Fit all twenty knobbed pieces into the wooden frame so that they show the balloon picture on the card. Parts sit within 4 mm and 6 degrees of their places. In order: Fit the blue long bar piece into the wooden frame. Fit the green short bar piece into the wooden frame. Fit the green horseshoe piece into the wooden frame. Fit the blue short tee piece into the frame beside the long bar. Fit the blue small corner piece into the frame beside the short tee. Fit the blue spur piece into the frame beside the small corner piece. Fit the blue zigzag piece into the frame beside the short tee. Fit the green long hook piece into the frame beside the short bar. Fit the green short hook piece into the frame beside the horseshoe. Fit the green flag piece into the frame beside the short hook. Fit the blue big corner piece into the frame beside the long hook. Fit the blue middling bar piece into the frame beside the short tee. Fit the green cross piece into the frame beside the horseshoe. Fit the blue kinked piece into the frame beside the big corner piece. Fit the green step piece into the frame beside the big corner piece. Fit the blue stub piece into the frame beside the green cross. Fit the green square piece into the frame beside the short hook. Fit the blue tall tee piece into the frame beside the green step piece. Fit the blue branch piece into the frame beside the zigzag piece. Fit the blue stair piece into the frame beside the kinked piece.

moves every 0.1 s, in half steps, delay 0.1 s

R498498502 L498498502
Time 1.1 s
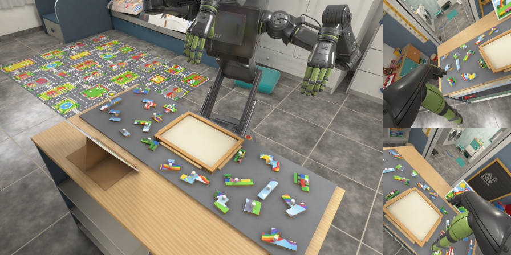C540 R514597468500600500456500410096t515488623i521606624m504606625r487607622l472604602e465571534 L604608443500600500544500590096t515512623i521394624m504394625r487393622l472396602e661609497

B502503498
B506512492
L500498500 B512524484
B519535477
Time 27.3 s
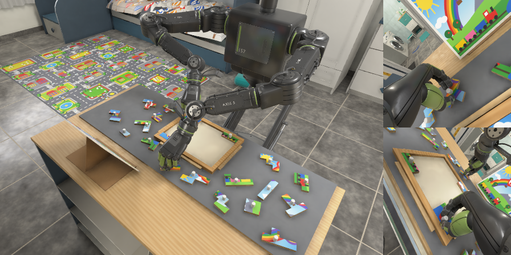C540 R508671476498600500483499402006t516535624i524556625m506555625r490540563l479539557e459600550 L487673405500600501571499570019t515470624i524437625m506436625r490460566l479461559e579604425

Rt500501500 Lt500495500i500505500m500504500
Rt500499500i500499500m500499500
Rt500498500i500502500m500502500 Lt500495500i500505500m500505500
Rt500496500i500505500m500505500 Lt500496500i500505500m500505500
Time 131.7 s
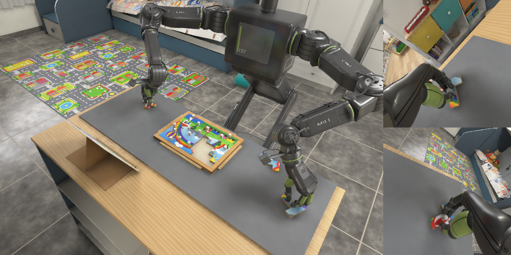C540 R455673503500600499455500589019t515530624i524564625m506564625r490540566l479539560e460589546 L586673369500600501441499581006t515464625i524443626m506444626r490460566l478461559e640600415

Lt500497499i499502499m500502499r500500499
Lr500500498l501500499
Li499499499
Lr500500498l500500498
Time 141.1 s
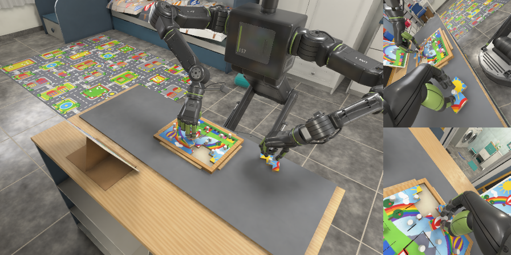C540 R507662433499600502476501403005t515535624i524555625m507556625r490540563l478539558e476579514 L579666412500600501582501443023t515472625i524435626m507434625r490460566l479461559e662599424

R515504474498474498500e505524487
R505500491
R500498500498498498500
hold
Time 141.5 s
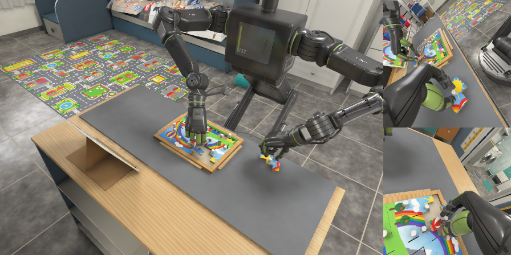C540 R512663425499600501500501400005t515535624i524555625m507556625r490540563l478539558e478583510 L579666412500600501582501443023t515472625i524435626m507434625r490460566l479461559e662599424

hold
hold
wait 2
R498500504 L496496504
R499500506
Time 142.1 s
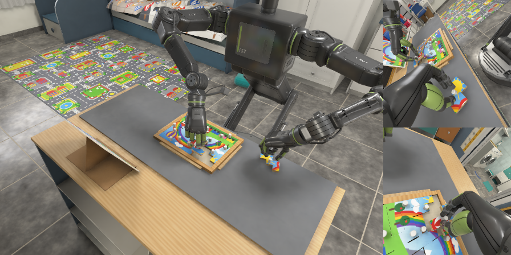C540 R512663425500600500500500400005t515535624i524555625m507556625r490540563l478539558e478583510 L579666412500600501582501443023t515472625i524435626m507434625r490460566l479461559e662599424

R498498504
L500498504
hold
R500498502 Lt500498500i500501500
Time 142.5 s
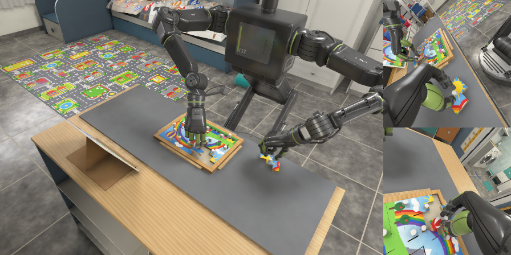C540 R512664426500600500500500400005t515535624i524555625m507556625r490540563l478539558e478583511 L579666412500600501582501443023t515472625i524435626m507434625r490460566l479461559e662599424

R500504502494502503500 L500506502498502500500t500497500i500502500m500501500r500500499l500500499
R502512500488504503500 L502516504t500499500i500501500m499500500r499500500l500500501
R502518500490504501500 L502522504t500497500i500502500m500502500r500500499l500500499
R502518502 L500522502t499500500i500501500r500500501l500500501
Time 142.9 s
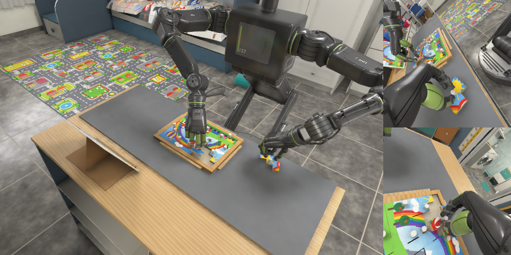C540 R512665425498600496499496400005t515535624i524555625m507556625r490540563l478539558e477584511 L579668413500600500581500442020t515470625i524436626m506435625r490460565l479461559e662600424

R500516502 L500518502i500501500
R498514502 L500512504t500501500i500499500
R498510504 Li500499500
R496506504
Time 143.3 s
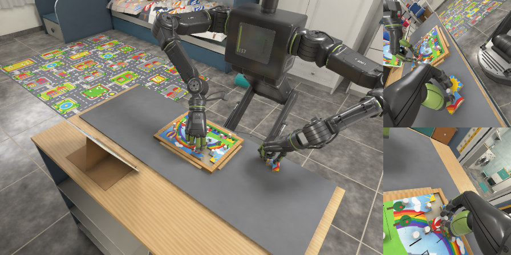C540 R512669425498600494498494400005t515535624i524555625m507556625r490540563l478539558e477588510 L579672413500600500582500442018t515470625i524437626m507436625r490460566l479461560e662601423

R496504504 L500498502
R496502502
R498500502
hold
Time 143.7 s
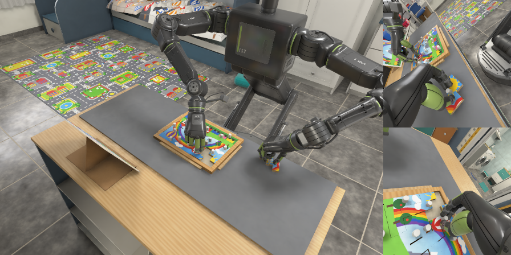C540 R511671425498600494498494400005t515535624i524555625m507556625r490540563l478539558e477589511 L579672413500600500582500442019t515470625i524436626m507436625r490460566l479461560e662601423

R500498502
hold
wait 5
Rt501501500 Lt500494500i500505500m500505500
Rt501500500i500499500m500499500
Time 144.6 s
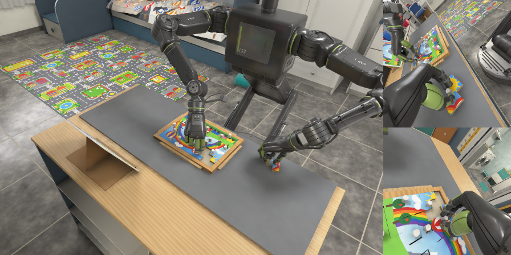C540 R511671425498600494498494400005t515535624i524555625m507556625r490540563l478539558e477589511 L579672413500600500582500442019t515470625i524436626m507436625r490460566l479461560e662601423

Rt500498500i500502500m500502500 Lt500494500i500506500m500505500
Rt500496500i500505500m500505500 Lt500495500i500506500m500505500
Rt499492500i501512500m500509500r500500501 Lt500495500i500506500m500505500
Rt500495500i500509500r500500502l500500501 Lt500500499i500506500m500501500
